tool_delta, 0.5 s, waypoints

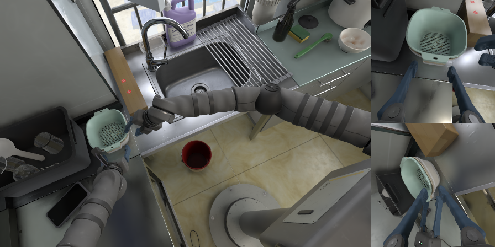R -258 778 321, -63 78 5, 78 63 -6, 30. L -336 834 237, -27 74 61, 91 0 41, 86. Camera 1701, -5 91 41, 100 5 0

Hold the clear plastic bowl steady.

R499501500500499499500 L511500510500500500500
